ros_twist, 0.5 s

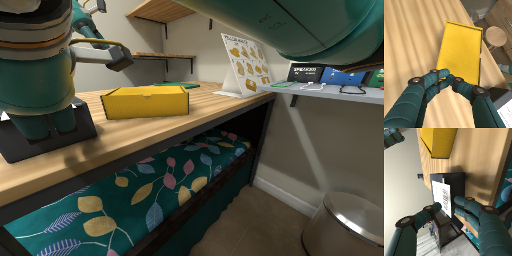R 367 203 929, 56 66 -50, -33 -38 -86, 24, tips 0 -21 145, 12 20 147, -12 21 146. L 643 242 988, 9 -49 -86, -95 -31 7, 0, tips 0 4 144, 12 -5 146, -12 -4 146. Base. Head 0 25. Camera 192 0 977, 91 0 -42, 0 -100 0

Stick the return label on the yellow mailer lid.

right_twist: {linear: {x: 0.020, y: 0.024, z: -0.009}, angular: {x: 0.00, y: 0.00, z: 0.00}}
right_gripper: {position: 0.024}
right_thumb: {thumb_x: 0.000, thumb_y: 0.000, thumb_z: 0.000}
right_index: {index_x: 0.000, index_y: 0.000, index_z: 0.000}
right_middle: {middle_x: 0.000, middle_y: 0.000, middle_z: 0.000}
left_twist: {linear: {x: 0.000, y: 0.000, z: 0.000}, angular: {x: 0.00, y: 0.00, z: 0.00}}
left_gripper: {position: 0.000}
left_thumb: {thumb_x: 0.000, thumb_y: 0.000, thumb_z: 0.000}
left_index: {index_x: 0.000, index_y: 0.000, index_z: 0.000}
left_middle: {middle_x: 0.000, middle_y: 0.000, middle_z: 0.000}
cmd_vel: {linear: {x: 0.000, y: 0.000}, angular: {z: 0.000}}
head: {pan: 0.00, tilt: 0.00}
